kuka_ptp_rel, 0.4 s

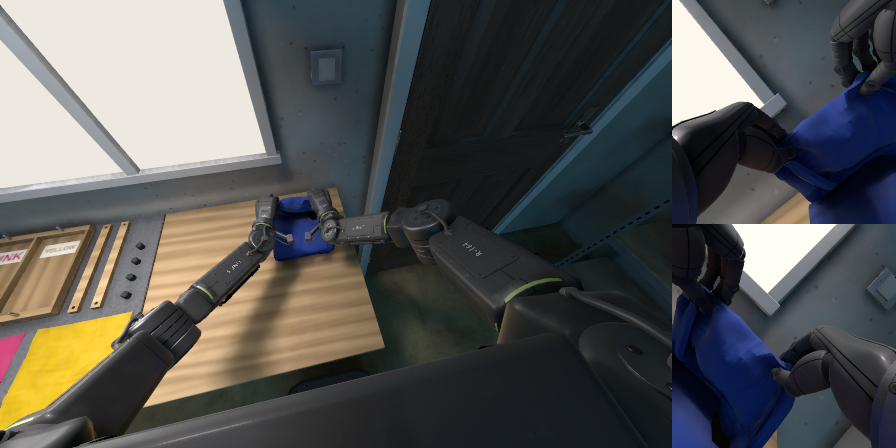R joints 60 10 -115 51 -40 -48 138, 681 -45 128, 69 10 -71, 70 17 70, 0, tips 18 39 102, 17 53 106, 5 49 105, -11 43 102, -23 45 92. L joints 36 13 -59 53 -75 -28 123, 680 76 128, 70 -14 -70, -70 9 -71, 0, tips 15 -38 102, 17 -53 106, 4 -49 106, -11 -43 100, -23 -44 92. Torso joints 868. Base. Head -11 54. Camera 127 -14 748, 57 -12 -81, -20 -98 0

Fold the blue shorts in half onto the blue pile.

R: PTP_REL {A1 -0.67, A2 0.20, A3 0.23, A4 0.75, A5 -0.34, A6 -0.86, A7 -0.39}
R: GRIP(0.2)
L: PTP_REL {A1 -0.94, A2 0.60, A3 0.00, A4 1.08, A5 -0.25, A6 -0.47, A7 0.00}
L: GRIP(0.0)
